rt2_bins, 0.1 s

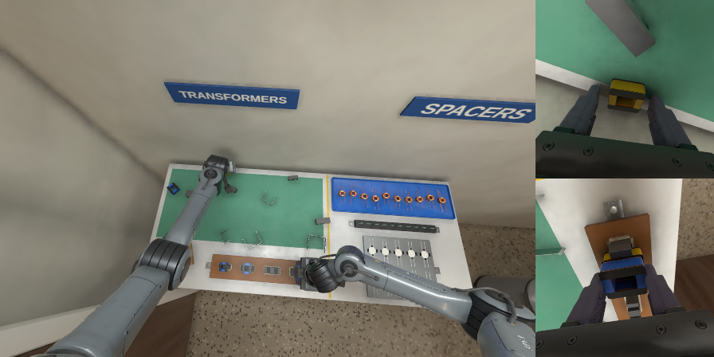R 197 -116 864, 1 17 -99, -100 7 0, 50. L 610 185 821, 34 6 -94, -17 99 0, 63. Base. Head 0 69. Camera 216 0 1733, 36 0 -93, 0 -100 0

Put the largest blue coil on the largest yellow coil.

0 128 128 128 128 128 128 83 128 128 128 128 128 128 157 128 128 128 128 128
